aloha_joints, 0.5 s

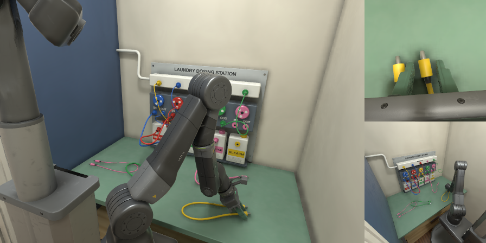R joints 41 44 122 -129 27 162, 385 -335 16, 14 -60 -79, -97 -23 0, 33. Torso joints 416. Base. Camera -345 -300 663, 89 31 -35, 34 -94 4
[0.718, 0.764, 2.124, -2.249, 0.476, 2.825, 0.30, 0.416, 0.000, 0.000, 0.000]

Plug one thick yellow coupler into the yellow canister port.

[0.719, 0.763, 2.125, -2.252, 0.475, 2.826, 0.00, 0.416, 0.000, 0.000, 0.000]
